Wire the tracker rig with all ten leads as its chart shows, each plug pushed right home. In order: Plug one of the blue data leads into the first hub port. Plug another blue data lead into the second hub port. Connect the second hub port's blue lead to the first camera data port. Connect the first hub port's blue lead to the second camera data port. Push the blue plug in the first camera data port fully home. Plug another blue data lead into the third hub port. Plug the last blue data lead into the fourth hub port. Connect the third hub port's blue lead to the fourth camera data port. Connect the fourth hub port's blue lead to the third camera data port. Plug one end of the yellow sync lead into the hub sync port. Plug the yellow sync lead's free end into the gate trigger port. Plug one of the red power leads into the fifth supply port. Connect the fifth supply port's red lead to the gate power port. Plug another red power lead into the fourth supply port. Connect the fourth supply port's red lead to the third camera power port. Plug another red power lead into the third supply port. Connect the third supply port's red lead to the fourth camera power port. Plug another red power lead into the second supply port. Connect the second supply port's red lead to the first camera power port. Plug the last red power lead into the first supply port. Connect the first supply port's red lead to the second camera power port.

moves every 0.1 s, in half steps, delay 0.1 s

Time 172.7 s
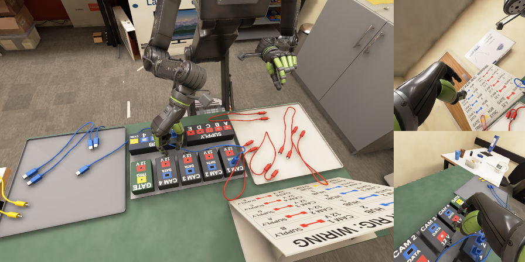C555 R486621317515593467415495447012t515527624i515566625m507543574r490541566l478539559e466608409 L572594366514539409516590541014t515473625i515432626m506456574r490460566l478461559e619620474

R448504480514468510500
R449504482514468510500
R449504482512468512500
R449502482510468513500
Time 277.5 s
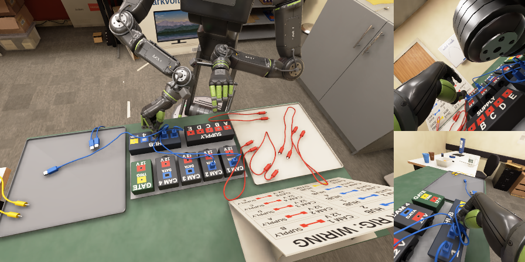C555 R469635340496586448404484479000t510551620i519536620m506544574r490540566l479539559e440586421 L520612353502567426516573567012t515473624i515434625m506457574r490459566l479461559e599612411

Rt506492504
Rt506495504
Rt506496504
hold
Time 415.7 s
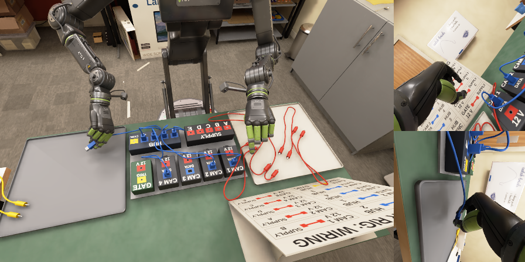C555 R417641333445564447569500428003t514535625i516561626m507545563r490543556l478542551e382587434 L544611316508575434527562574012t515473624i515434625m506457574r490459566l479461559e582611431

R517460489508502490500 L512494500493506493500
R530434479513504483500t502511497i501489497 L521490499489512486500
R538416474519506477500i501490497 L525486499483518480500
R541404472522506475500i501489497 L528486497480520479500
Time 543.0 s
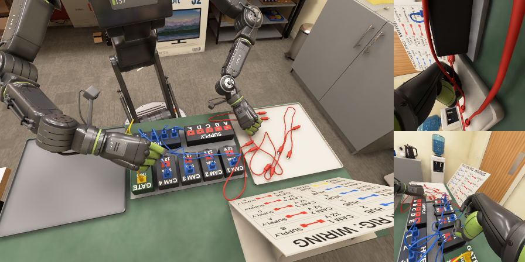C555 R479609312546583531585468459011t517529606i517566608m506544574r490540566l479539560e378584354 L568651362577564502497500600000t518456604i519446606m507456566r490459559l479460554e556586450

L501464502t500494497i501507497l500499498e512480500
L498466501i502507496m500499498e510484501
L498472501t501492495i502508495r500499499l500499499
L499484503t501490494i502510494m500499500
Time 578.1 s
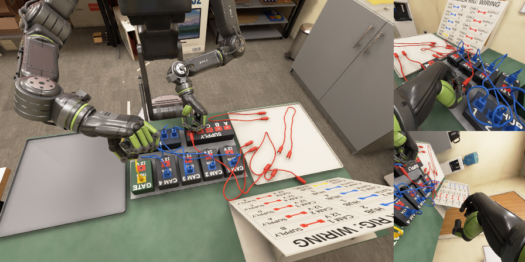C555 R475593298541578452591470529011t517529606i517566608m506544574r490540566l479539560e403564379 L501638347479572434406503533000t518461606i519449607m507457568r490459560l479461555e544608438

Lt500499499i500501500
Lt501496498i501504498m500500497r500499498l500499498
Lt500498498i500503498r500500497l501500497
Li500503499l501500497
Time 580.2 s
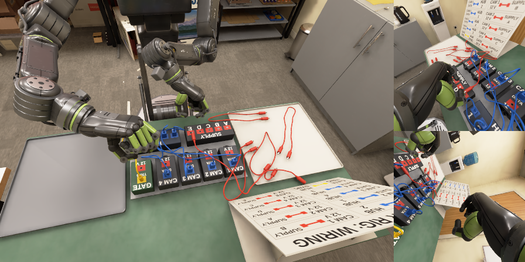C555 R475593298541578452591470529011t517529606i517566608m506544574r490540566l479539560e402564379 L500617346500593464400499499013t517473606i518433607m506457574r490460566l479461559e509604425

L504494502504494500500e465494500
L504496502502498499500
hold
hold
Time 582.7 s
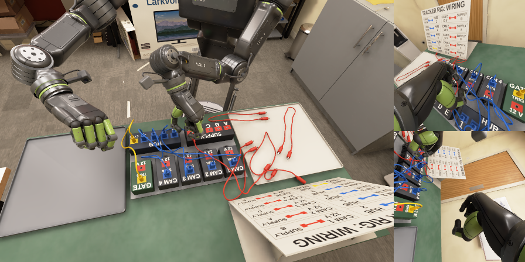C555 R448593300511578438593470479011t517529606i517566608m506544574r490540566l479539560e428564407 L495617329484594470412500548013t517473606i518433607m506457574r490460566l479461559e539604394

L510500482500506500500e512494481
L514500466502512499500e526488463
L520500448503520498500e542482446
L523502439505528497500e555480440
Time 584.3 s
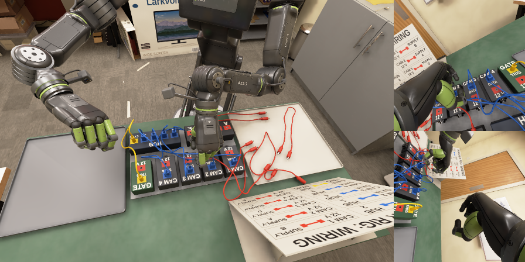C555 R449593300511578438593470479011t517529606i517566608m506544574r490540566l479539560e428564407 L504620314481598496481500598013t517473606i518433607m506457574r490460566l479461559e572601378

L504502510500536496500
L504500510501538497500
L504500510501536497500
L504500507500536496500
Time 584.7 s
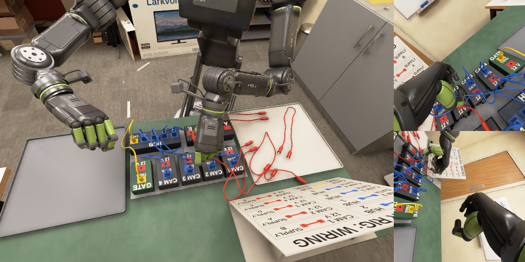C555 R449593300511578438593470479011t517529606i517566608m506544574r490540566l479539560e428564407 L505621316483599501506500600013t517473606i518433607m506457574r490460566l479461559e576601378

L504502510500536496500
L504500510498536497500
L504500510498536497500
L504500510498536497500
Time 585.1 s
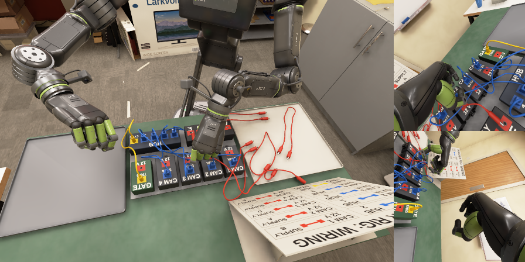C555 R449593300511578438593470479011t517529606i517566608m506544574r490540566l479539560e428564407 L505622318488599504536500593013t517473606i518433607m506457574r490460566l479461559e583599376

L504500510498536497500
L502500511498536497500
L504502510498536497500
L503502512498536497500
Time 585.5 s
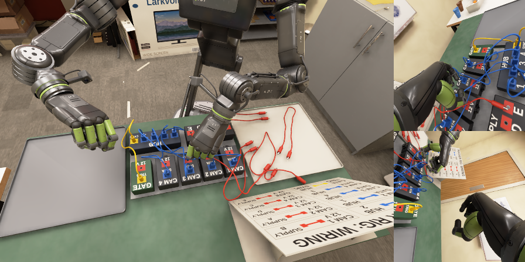C555 R449593300511578438593470479011t517529606i517566608m506544574r490540566l479539560e428564407 L506622320492600505557500582013t517473606i518433607m506457574r490460566l479461559e586598375

L502500518498536497500
L500500526496536498500
L499500529497536499500
L500502531499536498500
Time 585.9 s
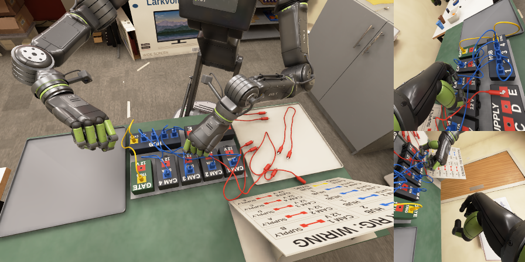C555 R449593300511578438593470479011t517529606i517566608m506544574r490540566l479539560e428564407 L506623324496600504580500560013t517473606i518433607m506457574r490460566l479461559e590596375

L500500531496538498500
L498500532496538498500
L498502532496534498500
L499502529497532499500
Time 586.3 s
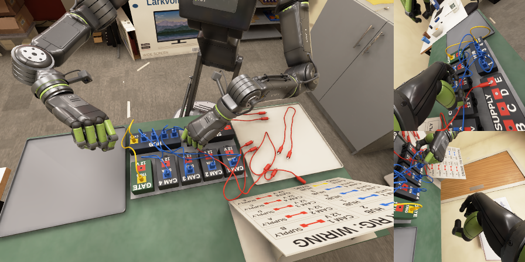C555 R449593300511578438593470479011t517529606i517566608m506544574r490540566l479539560e428564407 L506624329499600502592500539013t517473606i518433607m506457574r490460566l479461559e592595374

L500500523498526501500
L501498516498518501500
L499498510
hold
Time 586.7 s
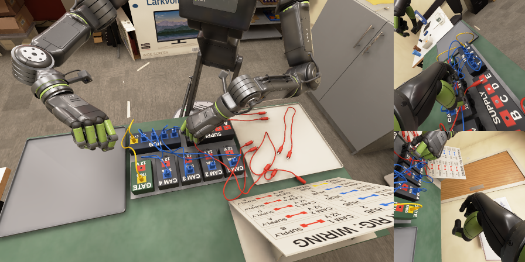C555 R449593300511578438593470479011t517529606i517566608m506544574r490540566l479539560e428564407 L506624334499600500598501520013t517473606i518433607m506457574r490460566l479461559e593595374

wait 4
L499498503
hold
hold
hold
L498510508
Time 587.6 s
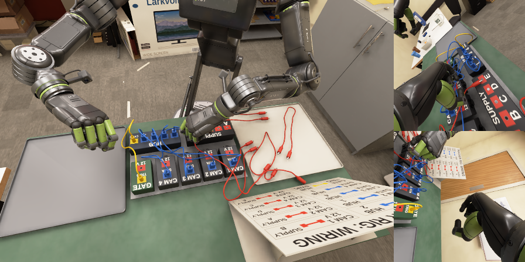C555 R449593300511578438593470479011t517529606i517566608m506544574r490540566l479539560e428564407 L505624334499600500598501519013t517473606i518433607m506457574r490460566l479461559e593595374

L495526515
L493544523499502498500
L491556527
L491554524
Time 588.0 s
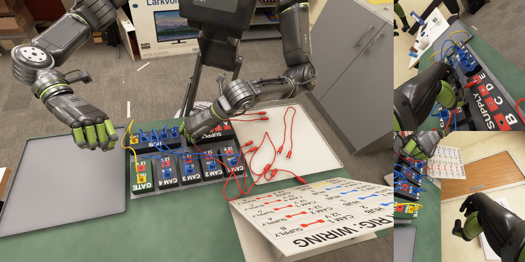C555 R449593300511578438593470479011t517529606i517566608m506544574r490540566l479539560e428564407 L504633338500600500598500518013t517473606i518433607m506457574r490460566l479461559e592599377

L494542518
L498528508
L500518504
L501510502
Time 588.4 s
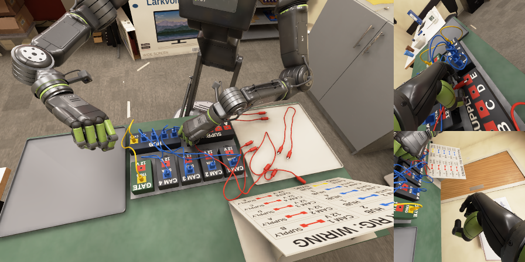C555 R449593300511578438593470479011t517529606i517566608m506544574r490540566l479539560e428564407 L503641341500600500598500519013t517473606i518433607m506457574r490460566l479461559e592601380

L501504502
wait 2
Lt500495500i500504501
hold
Li500504501
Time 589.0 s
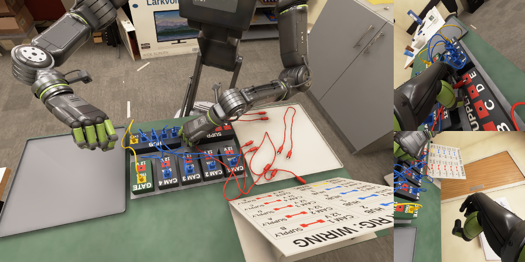C555 R449593300511578438593470479011t517529606i517566608m506544574r490540566l479539560e428564406 L503641341500600500598500519011t517472606i518434607m506457574r490460566l479461559e592602380

Li500504500
Lt500499500i500505500
Lt500502500
Lt500504500i500504501
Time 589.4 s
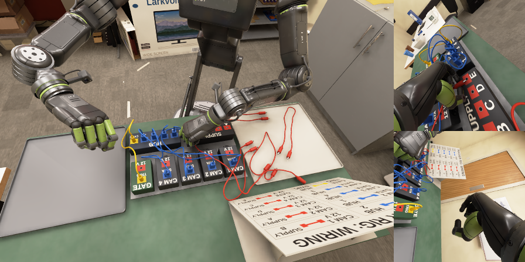C555 R449593300511578438593470479011t517529606i517566608m506544574r490540566l479539560e428564406 L503641341500600500598500519004t517467606i518440607m506457574r490460566l479461559e592602380

Li500504501
Li500504500
Li500505500
Li500505500
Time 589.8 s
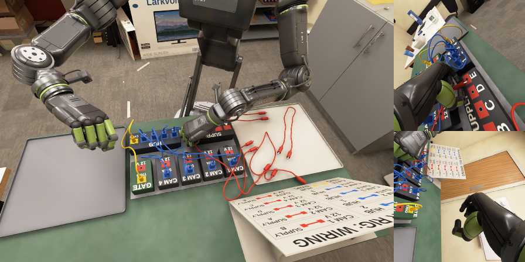C555 R449593300511578438593470479011t517529606i517566608m506544574r490540566l479539560e428564406 L503641341500600500598500519006t517471606i519444608m506457574r490460566l479461559e592602380

hold
Lt500498499i500500499
Lt501495498i501502498m500500498r500500497l500500498
Lt501494498m500500497
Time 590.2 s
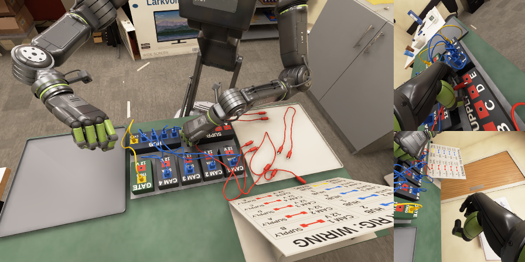C555 R449593300511578438593470479011t517529606i517566608m506544574r490540566l479539560e428564406 L503641341500600500598500519005t517472606i519446608m506457574r490460566l479461559e592602380

L501496502i500504499m500500497r500500497l501500497
L501488502t500497499i500504499m500500497r500500497
L499478503m500500497r500500497l501500498
L499470503i501505497m500500497r500500497l500500498
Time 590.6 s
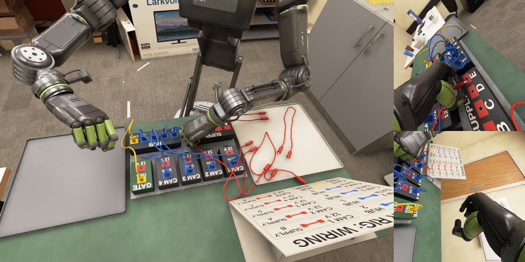C555 R449593300511578438593470479011t517529606i517566608m506544574r490540566l479539560e428564406 L503641341500600500598500519002t518468606i519445608m506457571r490460563l479461556e592601380

L501472502
L500480500m500500497r500499497l500500498
hold
L501496502t499498498m500500497r500499497l500499498
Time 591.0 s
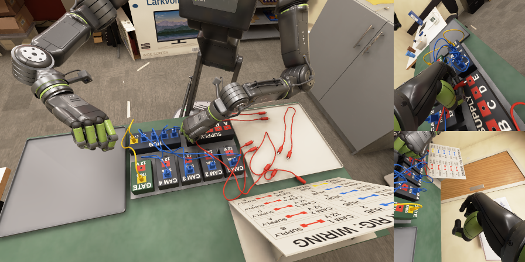C555 R449593300511578438593470479011t517529606i517566608m506544574r490540566l479539560e428564406 L503636341500600500598500519002t518468607i519445608m506457567r490460560l479460554e592600379

hold
Lm500499498r500499498l500499498
hold
L506490501500502500500
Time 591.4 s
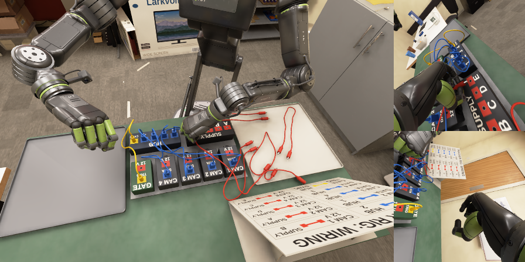C555 R449593300511578438593470479011t517529606i517566608m506544574r490540566l479539560e428564406 L503636341500600500598500518002t518468606i519445608m506457564r490459557l478459552e592600379

L515474498500508500500m500499499r499498499l500499499
L528452492500516500500
L541430491501522502500
L551416487501528502500
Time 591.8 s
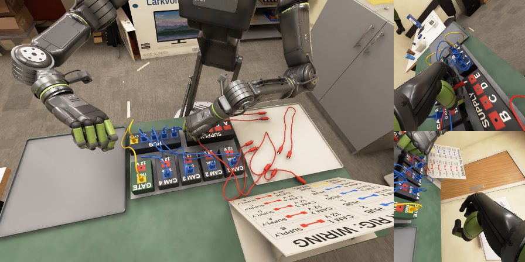C555 R449593300511578438593470479011t517529606i517566608m506544574r490540566l479539560e428564406 L507628339500600500599500510003t518467606i519445608m506455563r490457556l478458551e596595376

L555410487500530500500
L556418489500532500500
L557436493502534499500
L559460496502536499500
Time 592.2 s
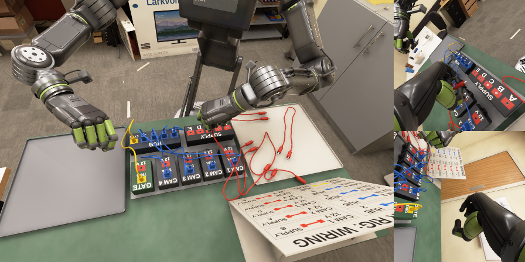C555 R449593300511578438593470479011t517529606i517566608m506544574r490540566l479539560e428564406 L518613337499600499600501490003t518467606i519445608m506455563r490457556l478458550e601588372

L562482502500536500500
L563494503502536499500
L564498505502538499500
L563498503500538500500
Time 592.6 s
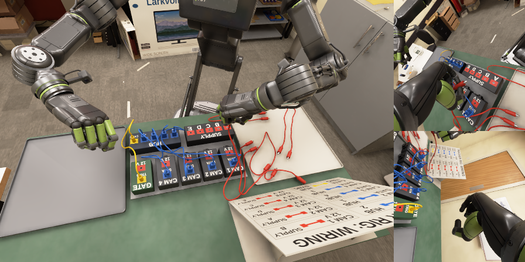C555 R449593300511578438593470479011t517529606i517566608m506544574r490540566l479539560e428564407 L531608337500600500593500464003t518467606i519445608m506455563r490457556l478458550e606583371

L561498504500538500500
L561498504502538499500
L561498504501536497500e520474497
L564498505499536498500e529462498
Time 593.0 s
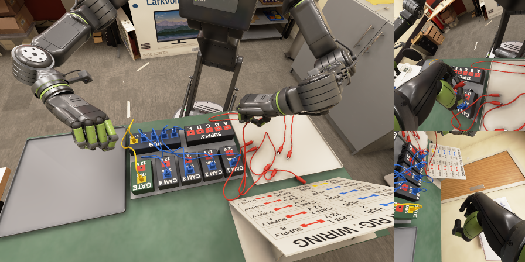C555 R449593300511578438593470479011t517529606i517566608m506544574r490540566l479539560e428564407 L547608337499600500576501436003t518467606i519445608m506455563r490457556l478458550e612579372

L570496506500534500500e536458501
L579496510500528500500e542458507
L592498511500524500500e551456518
L600498513502520499500e554458526
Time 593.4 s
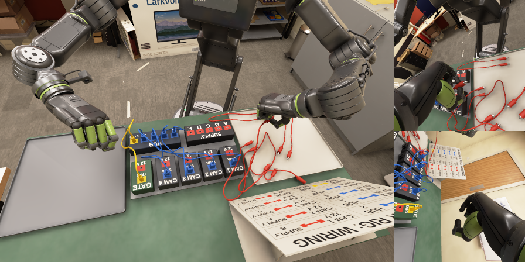C555 R449593300511578438593470479011t517529606i517566608m506544574r490540566l479539560e428564407 L561608338499600500561500421003t518467606i519445608m506455563r490457556l478458550e619572373

L604498516502518499500e548468529
L604498516500518500500
L603498514499518498500e541472531
L598506514499516498500e536470527
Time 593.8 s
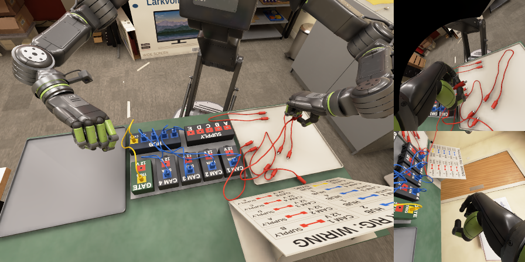C555 R449593300511578438593470479011t517529606i517566608m506544574r490540566l479539560e428564406 L587608341499600500547500412003t518467606i519445608m506455563r490457556l478458550e633562382

L590520512500514500500
L576544512502512499500t499499499i501506497
L560568510501510497500
L550584509499510498500
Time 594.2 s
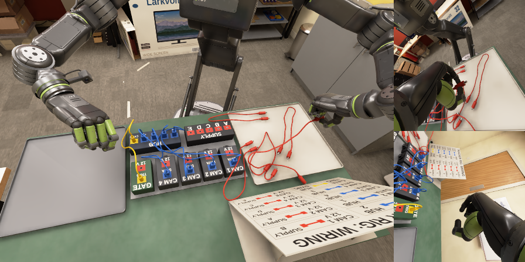C555 R449593300511578438593470479011t517529606i517566608m506544574r490540566l479539560e428564406 L604613343499600500539501408003t518468606i519445608m506455563r490457556l478458550e638560387

L546590509499508498500
L543590509499508498500
L543590509500508500500
L536572508500506500500
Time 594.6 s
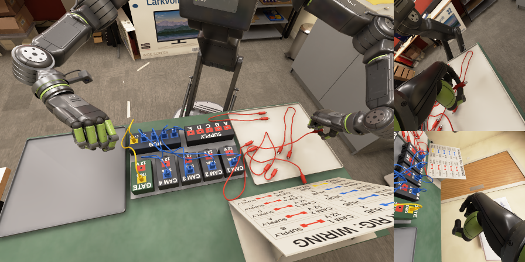C555 R449593300511578438593470479011t517529606i517566608m506544574r490540566l479539560e428564406 L615633345500600500533500405003t517468607i519445608m506455563r490457556l478458550e637565388

L520544506
L508526505497502499500
L508526505
L507526503499502498500
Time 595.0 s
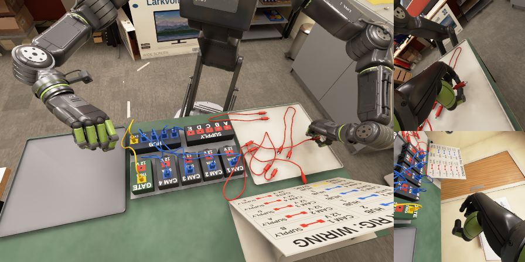C555 R449593300511578438593470479011t517529606i517566608m506544574r490540566l479539560e428564406 L620647346499600500529500404003t517468607i519445608m506455563r490457556l478458550e635570387

L504522502
L499516503
L499510503
L499504503
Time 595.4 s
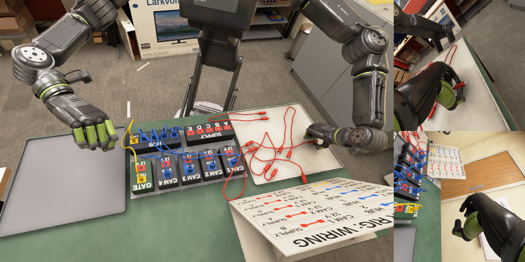C555 R449593300511578438593470479011t517529606i517566608m506544574r490540566l479539560e428564406 L621652346500600500529500404003t517468607i519445608m506455563r490457556l478458550e634572387

L499500503
hold
hold
hold
hold
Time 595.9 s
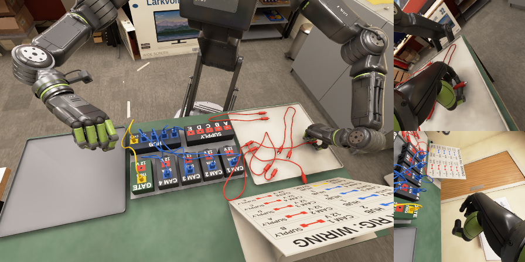C555 R449593300511578438593470479011t517529606i517566608m506544574r490540566l479539560e428564406 L621652346500600500529500404003t517468607i519445608m506455563r490457556l478458550e634572387

L497496502
hold
hold
hold
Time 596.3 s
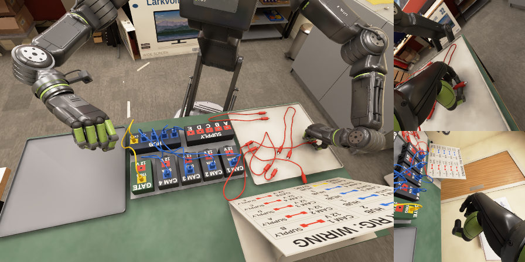C555 R449593300511578438593470479011t517529606i517566608m506544574r490540566l479539560e428564406 L621652346500600500529500404003t517468607i519445608m506455563r490457556l478458550e634572387

Li501504498
Lt500499500i500501500
Lt500502500i500499500
Lt500504501i499496500
Lt500507499i499491499m500500501r500501501l500500501
